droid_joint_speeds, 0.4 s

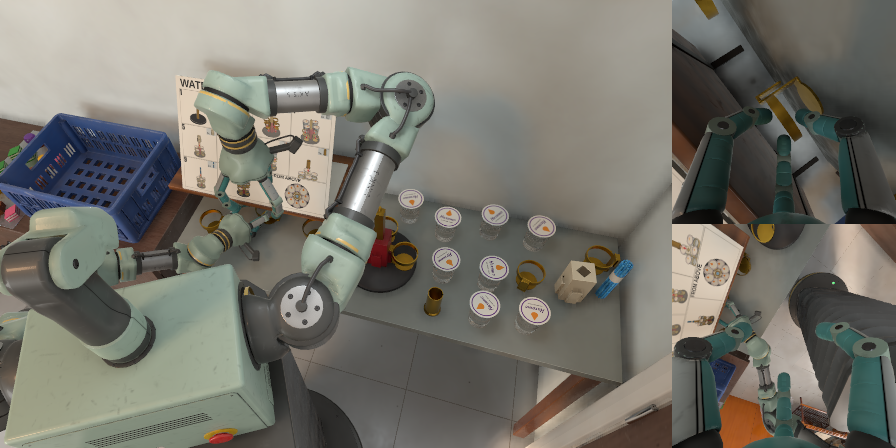R joints 107 42 -74 130 -107 127 75, 335 -172 1179, -1 0 -100, -89 47 1, 82, tips 0 -49 147, 42 24 147, -43 24 147. L joints 57 11 -105 77 -26 -35 116, 578 -136 831, 66 -67 -34, -24 24 -94, 32, tips 0 24 146, 21 -12 147, -20 -12 147. Torso joints 428. Base. Camera -241 -244 1859, 57 -7 -82, -22 -97 -7

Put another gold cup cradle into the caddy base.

[0.00, 0.00, 0.00, 0.00, 0.00, 0.00, 0.00, 0.42, 0.000, 0.000, 0.000, 0.000, 0.000, 0.000, 0.000, 0.000, 0.000, 0.01, 0.00, -0.01, 0.00, 0.00, -0.01, 0.02, 0.83, 0.000, -0.010, 0.000, -0.012, 0.006, 0.000, 0.009, 0.006, 0.000, 0.000, 0.000, 0.000, 0.000]
